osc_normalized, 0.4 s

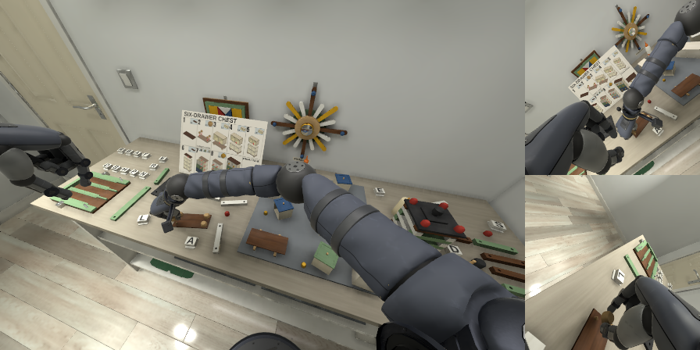R 569 207 48, 25 -7 -97, 25 97 -1, 8, tips 16 30 125, 16 62 126, 7 45 62, -10 43 56, -22 42 51. L 418 248 366, 1 0 -100, -82 57 -1, 6, tips 15 -32 124, 16 -62 125, 6 -44 74, -10 -40 66, -21 -39 60. Base. Head -14 42. Camera 132 -19 582, 73 -18 -66, -24 -97 0

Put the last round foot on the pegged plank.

[-0.004, 0.009, -0.063, -0.008, 0.002, 0.017, 1.00, 0.000, 0.000, 0.000, 0.000, 0.000, 0.000, 0.000, 0.000, 0.000, 0.000, 0.000, 0.000, 0.000, 0.000, 0.000, 0.000, 0.000, 0.000, 0.000, 0.000, 0.000, 0.87, 0.000, 0.000, 0.000, 0.000, 0.000, 0.000, 0.000, 0.000, 0.000, 0.000, 0.000, 0.000, 0.000, 0.000, 0.000, 0.000, 0.000, 0.000, 0.000, 0.000]
